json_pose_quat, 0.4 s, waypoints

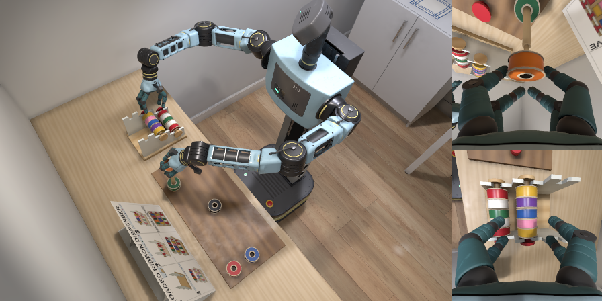R 545 -376 187, 25 31 -92, 97 0 26, 66, tips 19 -41 131, 19 41 131, -19 41 131, -19 -41 131. L 649 -73 220, 34 -54 -77, 85 53 0, 49, tips 19 31 131, 19 -34 131, -19 -10 126, -19 9 126. Base. Camera 860 524 1333, -33 -40 -86, -81 59 4
{"right": {"position": [0.545, -0.376, 0.187], "rotation": [0.020, -0.677, -0.707, -0.202], "gripper": 0.066, "thumb": [0.019, -0.041, 0.131], "index": [0.019, 0.041, 0.131], "middle": [-0.019, 0.041, 0.131], "ring": [-0.019, -0.041, 0.131]}, "left": {"position": [0.649, -0.073, 0.220], "rotation": [0.298, 0.458, 0.821, -0.165], "gripper": 0.049, "thumb": [0.019, 0.031, 0.131], "index": [0.019, -0.034, 0.131], "middle": [-0.019, -0.010, 0.126], "ring": [-0.019, 0.009, 0.126]}, "base": [0.000, 0.000, 0.000]}

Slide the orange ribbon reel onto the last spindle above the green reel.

{"right": {"thumb": [0.019, -0.042, 0.131], "middle": [-0.019, 0.042, 0.131], "ring": [-0.019, -0.042, 0.131]}, "left": {"position": [0.650, -0.073, 0.180], "rotation": [0.294, 0.457, 0.823, -0.168], "gripper": 0.035, "thumb": [0.019, 0.026, 0.130], "index": [0.019, -0.023, 0.130], "middle": [-0.019, -0.023, 0.130], "ring": [-0.019, 0.023, 0.130]}}
